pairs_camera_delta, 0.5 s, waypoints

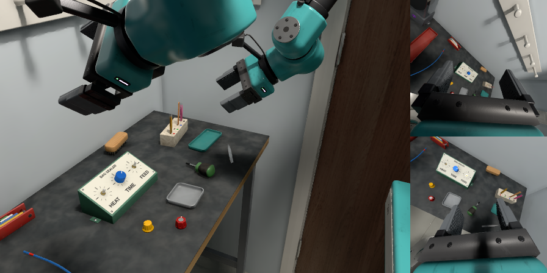R 50 -100 796, -81 43 39, -11 -77 62, 67. L -146 -87 429, -76 17 63, 11 -92 38, 94. Camera 542, 1 -87 -49

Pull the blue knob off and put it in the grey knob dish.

R: position x=-101 y=+58 z=-25 rotation rx=-3.4 ry=+0.5 rz=-0.8 grip=-16 | L: position x=+0 y=+0 z=+0
